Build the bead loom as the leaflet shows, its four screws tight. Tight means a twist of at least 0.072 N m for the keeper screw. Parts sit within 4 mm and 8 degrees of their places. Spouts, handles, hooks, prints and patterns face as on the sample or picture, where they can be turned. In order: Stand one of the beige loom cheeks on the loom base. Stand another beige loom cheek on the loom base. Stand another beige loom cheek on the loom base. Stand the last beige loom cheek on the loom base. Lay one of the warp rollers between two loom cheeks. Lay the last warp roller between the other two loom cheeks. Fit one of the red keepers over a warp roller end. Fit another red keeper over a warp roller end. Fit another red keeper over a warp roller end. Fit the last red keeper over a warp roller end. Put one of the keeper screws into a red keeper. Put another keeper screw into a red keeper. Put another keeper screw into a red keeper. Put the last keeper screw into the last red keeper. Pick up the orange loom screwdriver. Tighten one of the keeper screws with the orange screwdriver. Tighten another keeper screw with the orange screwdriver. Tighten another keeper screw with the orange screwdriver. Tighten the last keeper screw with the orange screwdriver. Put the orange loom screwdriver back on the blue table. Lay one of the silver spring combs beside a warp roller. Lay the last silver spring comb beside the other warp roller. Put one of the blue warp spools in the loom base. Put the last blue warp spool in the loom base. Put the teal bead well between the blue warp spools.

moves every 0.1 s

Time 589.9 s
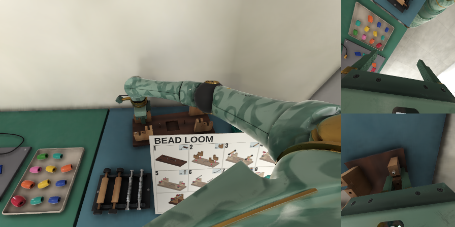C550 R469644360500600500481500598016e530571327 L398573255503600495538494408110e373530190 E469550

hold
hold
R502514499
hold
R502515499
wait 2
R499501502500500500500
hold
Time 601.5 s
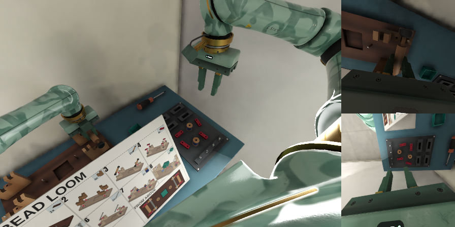C550 R530572334504600493420507560032e597534327 L421630329500600500563500577021e408556260 E469550

hold
hold
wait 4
L500498499
hold
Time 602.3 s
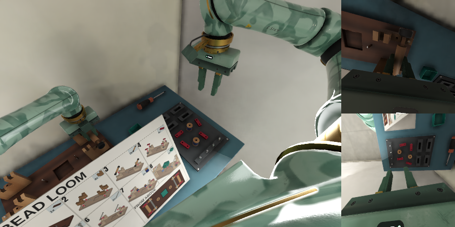C550 R530572334504600493420507560032e597534327 L421630329500600500563500577021e408557260 E469550

L500499500
hold
hold
L500503500500501500500
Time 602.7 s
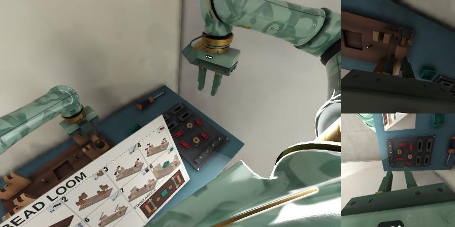C550 R530572334504600493420507560032e597534327 L421629329500600500563500577021e408557260 E469550

L499506500
L500507500
L500506500501500501500
L500506500
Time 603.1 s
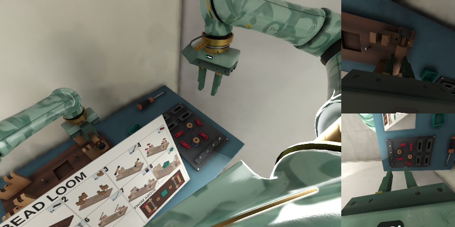C550 R530572334504600493420507560032e597534327 L421632329500600500564500577021e409558260 E469550

L500506500
L500506500
L500504500
L500502500
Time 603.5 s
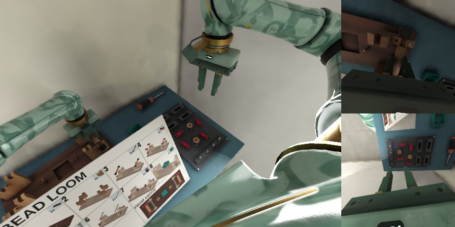C550 R530572334504600493420507560032e597534328 L421634329500600500564500577021e410559260 E469550

hold
hold
L500500500
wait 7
L500499500500500500517
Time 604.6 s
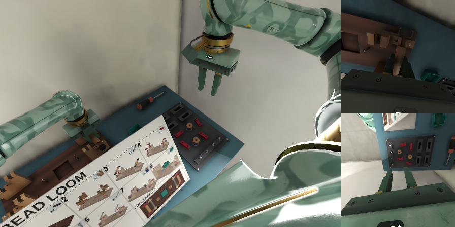C550 R530572334504600493420507560032e597534328 L421634329500600500564500577021e410559260 E469550

hold
L500500500
hold
hold
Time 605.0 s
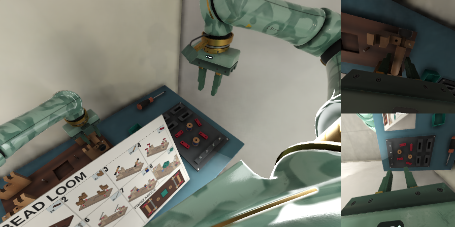C550 R530572334504600493420507560032e597534327 L421634329500600500564500577038e410560260 E469550

L500493499
L500483499
L494473492
L484468481
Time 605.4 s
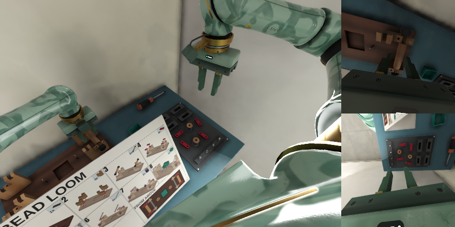C550 R530572334504600493420507560032e597534327 L419627327500600501564500577038e406556259 E469550

L471471466500501500500
L460478453
L456486444499502499500
L456491440499502499500
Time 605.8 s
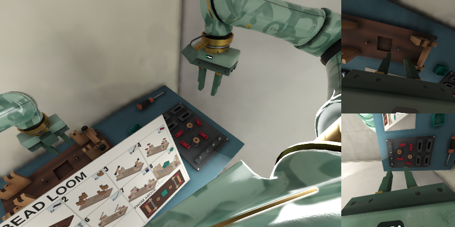C550 R530572334504600493420507560032e598534327 L404618308500600501566499575038e388551241 E469550

L458495439499502500500
L459498437499502500500
L462501435499502500500
L465502434499502500500
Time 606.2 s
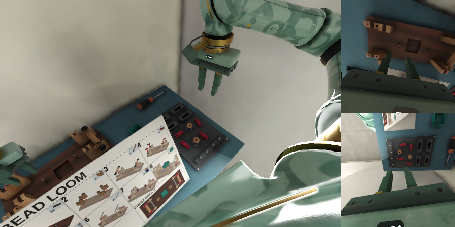C550 R530572334504600493420507560032e598534327 L388618282499600501568500573038e376548215 E469550

L470504432499502499500
L475505430499503499500
L483507428
L491508427499502500500
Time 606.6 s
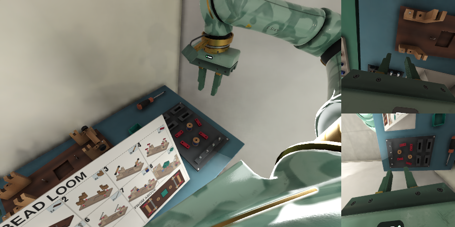C550 R530572334504600493420507560032e598534327 L379620253500600501570500571038e375544187 E469550

L501510427499502500500
L510512428500502500500
L519514431500502500500
L526516434499502500500
